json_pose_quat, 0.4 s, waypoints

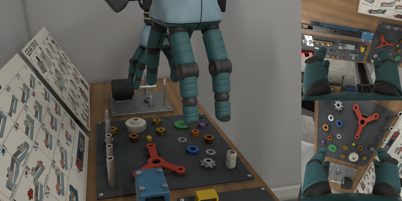R 400 -194 1050, 0 0 -100, 98 19 0, 112, tips 19 -66 131, 19 66 131, -19 66 131, -19 -66 131. L 489 164 1156, 0 0 -100, 0 -100 0, 112, tips 19 66 131, 19 -66 131, -19 -66 131, -19 66 131. Base. Camera 627 473 1286, -28 -88 -39, -95 31 -2
{"right": {"position": [0.400, -0.194, 1.050], "rotation": [0.002, 0.638, 0.770, 0.001], "gripper": 0.112, "thumb": [0.019, -0.066, 0.131], "index": [0.019, 0.066, 0.131], "middle": [-0.019, 0.066, 0.131], "ring": [-0.019, -0.066, 0.131]}, "left": {"position": [0.489, 0.164, 1.156], "rotation": [0.000, 1.000, 0.000, -0.001], "gripper": 0.112, "thumb": [0.019, 0.066, 0.131], "index": [0.019, -0.066, 0.131], "middle": [-0.019, -0.066, 0.131], "ring": [-0.019, 0.066, 0.131]}, "base": [0.000, 0.000, 0.000]}

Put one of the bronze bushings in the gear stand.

{"right": {"position": [0.368, -0.193, 1.010], "rotation": [-0.001, 0.756, 0.654, 0.000]}, "left": {"rotation": [0.000, 1.000, 0.000, 0.000]}}
